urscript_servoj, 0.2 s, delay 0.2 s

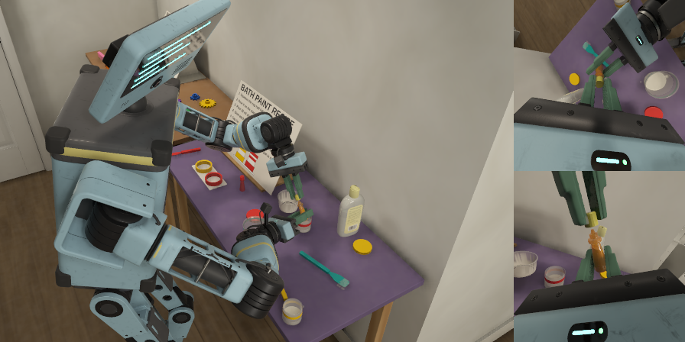R joints 72 15 -114 95 -49 -67 -92, 484 70 186, 86 51 5, 42 -75 51, 19. L joints 52 27 -39 116 52 -94 121, 454 89 245, 28 -40 -87, -83 35 -43, 15. Torso joints 500. Base. Camera 248 -935 1127, 7 79 -61, 100 -8 0
servoj([1.2649, 0.2543, -1.9832, 1.6508, -0.8622, -1.1718, -1.6063]) # right
rq_move(211) # right
servoj([0.9017, 0.4695, -0.6863, 2.0307, 0.9151, -1.6413, 2.1176]) # left
rq_move(221) # left
set_torso([0.500])
set_base([0.000, 0.000, 0.0000])

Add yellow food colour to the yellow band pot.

servoj([1.2661, 0.2555, -1.9824, 1.6536, -0.8609, -1.1716, -1.6079]) # right
rq_move(232) # right
servoj([0.8892, 0.4543, -0.7053, 1.9999, 0.8861, -1.6112, 2.1023]) # left
rq_move(255) # left
set_base([0.000, 0.000, 0.0002])
